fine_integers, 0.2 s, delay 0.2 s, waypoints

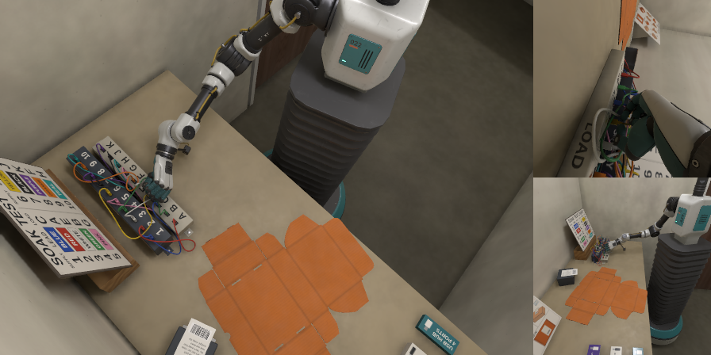R 530 -438 879, 76 -44 -48, 55 82 12, 1, tips 18 35 106, 19 58 107, 7 43 74, -10 40 67, -21 39 60. Base. Camera 821 -30 2041, -41 -7 -91, -39 91 11
52977,-43783,87915,6782,19661,-2382,71,1757,3520,10619,1865,5841,10749,652,4340,7444,-995,4002,6658,-2145,3908,6003,0,0,0

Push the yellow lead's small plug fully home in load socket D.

53028,-43753,87700,6874,19634,-2422,54,1765,3849,10498,1902,5340,10624,662,4347,7419,-989,4031,6653,-2106,3942,5987,-3,3,-4
